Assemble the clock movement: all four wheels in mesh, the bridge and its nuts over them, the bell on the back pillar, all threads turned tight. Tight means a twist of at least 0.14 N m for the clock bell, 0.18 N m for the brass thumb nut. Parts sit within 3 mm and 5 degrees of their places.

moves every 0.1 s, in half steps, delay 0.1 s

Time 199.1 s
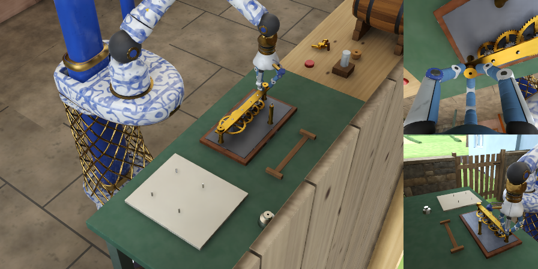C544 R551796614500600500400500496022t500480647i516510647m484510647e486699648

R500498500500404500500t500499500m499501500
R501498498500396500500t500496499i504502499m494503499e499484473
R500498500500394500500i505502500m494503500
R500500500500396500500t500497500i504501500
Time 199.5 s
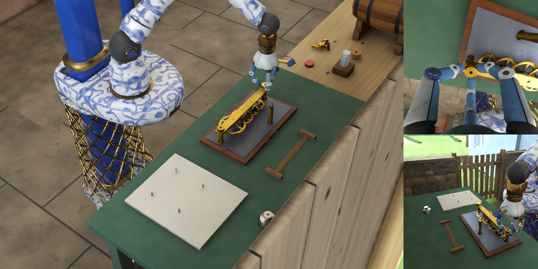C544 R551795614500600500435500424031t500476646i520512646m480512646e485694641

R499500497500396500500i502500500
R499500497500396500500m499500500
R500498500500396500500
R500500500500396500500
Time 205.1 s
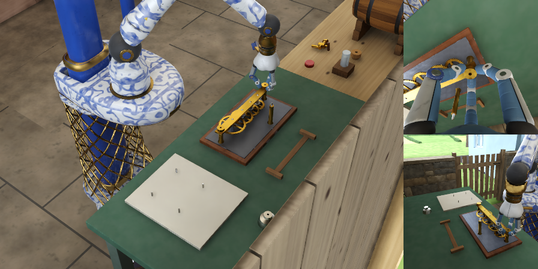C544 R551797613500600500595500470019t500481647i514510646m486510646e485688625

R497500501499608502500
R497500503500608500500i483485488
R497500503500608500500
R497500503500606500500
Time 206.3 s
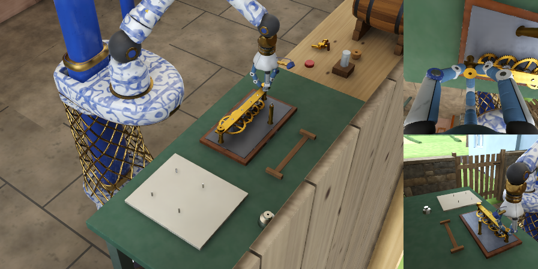C544 R551796614500600500407500463019t500481647i514510646m486508646e486697645

R499500502500600500500
R500500500500562500500
hold
R500500500500504500500
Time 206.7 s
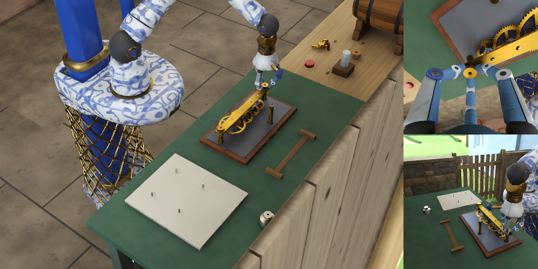C544 R550796614500600501401500510019t500480647i515509646m486508646e486699649

hold
hold
R501498498499496502500t500514493i487489492m513489491
R501496498499490502500t500505498i496496498m504496498
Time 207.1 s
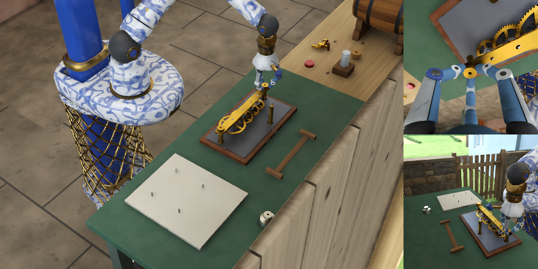C544 R550796614500600500400500510019t500480647i515509646m486508646e486699649

R501494498500472500500t500499500i501500500m499500500
R500494500500448500500t500499500i502500500m499500500
R500494500500424500500t500498500i502500500m499501500
R500496500500406500500t500498499i502500499m499501499e497484477
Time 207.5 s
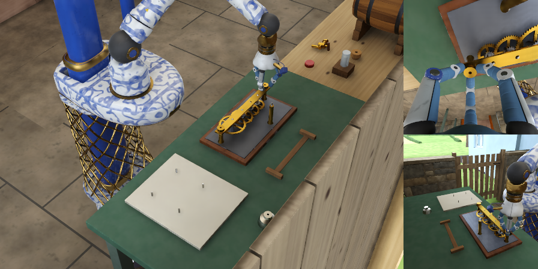C544 R551796614500600500404500473024t500478647i517511647m484509647e486697646

R500498500500398500500t500495500i505502500m495504500
R499500502500396500500t500497500m494504500
R500500500500396500500m496503500
R501500498500394500500
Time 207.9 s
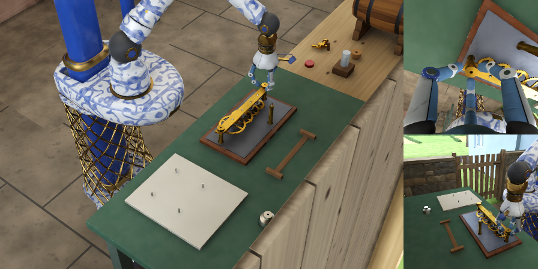C544 R551796614500600500442500418033t500474647i521512647m479512647e485694641

R500500500502396501500
R500498500502398501500e499488473
R498498499500396500500
R500500500500396500500
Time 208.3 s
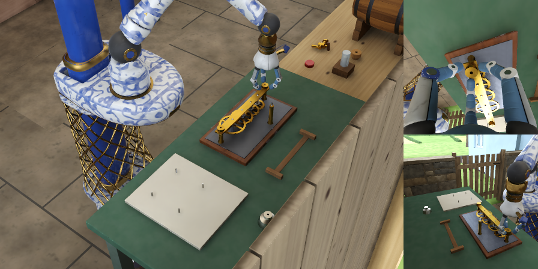C544 R551796614500600500528500404034t500474647i522513647m478513646e484690633

R501500498500398500500
R501500498500396500500
R500500500500396500500
R499500502500396500500
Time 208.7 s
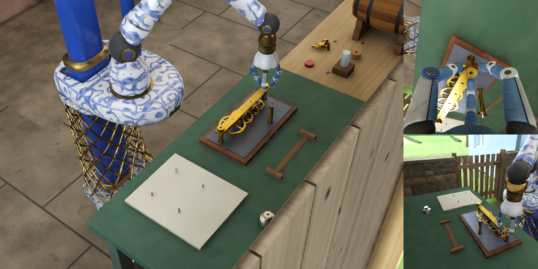C544 R551796613500600499582500443034t500474647i522513647m478513646e484688628

R500498500500396500500e500494476
R500498500500396500500
R500500500500396500500
R498500499500396500500
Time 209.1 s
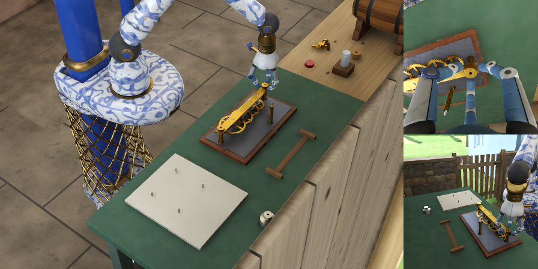C544 R551796613500600499596500528034t500474647i522513647m478513646e484687620

R498500499500398500500
R500498500500398500500
R500498500500396500500e501500478
R500500500500396500500
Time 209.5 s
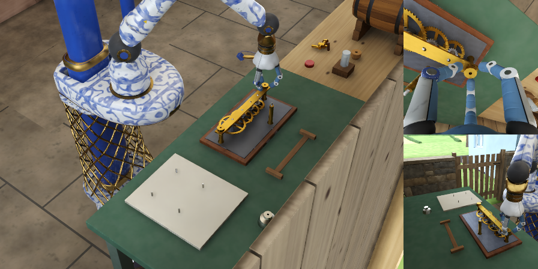C544 R550796613500600500557500582034t500474647i522513647m478513646e484686615

R499500502500396500500
R498500499500398500500
R498500499500398500500
R500500500500396500500
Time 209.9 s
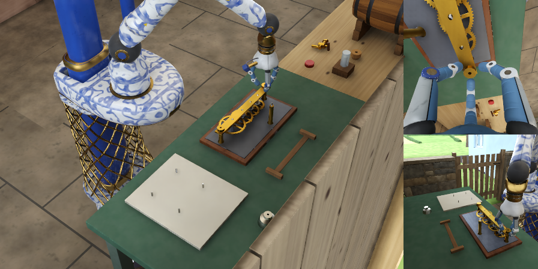C544 R550796613500600500472500596034t500474647i522513647m478513646e484686608

R500498500500396500500
R498498499500398500500
R498500499500398500500e501504478
R500504500501398498500
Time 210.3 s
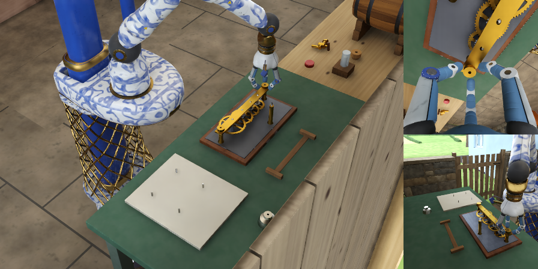C544 R550796613500600500418500557034t500474647i522513647m478513646e484687603

R499504502501416498500
R500502500500440500500
R500500500500470500500
R500500500500490500500
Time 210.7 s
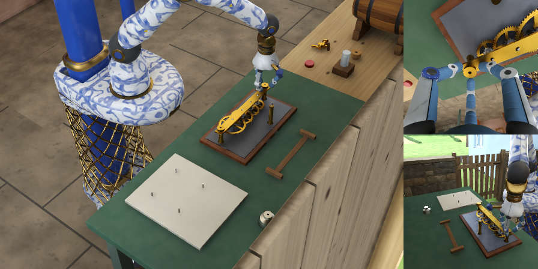C544 R550797613500600500400500504034t500474647i522513647m478513646e484688598

hold
hold
R500500500500502500500t500503500i497498500m502499500
R501502498t500506500i496497500m504498500
R501502498500504500500i496497500
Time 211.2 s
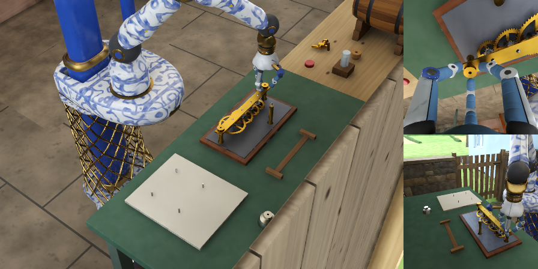C544 R550797613500600500400500503032t500476647i521512647m479512646e484688598

R500500500t500506500i495497500m504498500
R500498500500506500500t500500499i495497500m504497501
R500500500500512500500t500500499i499500499m504497500
R500500500500528500500i500500499m504497500
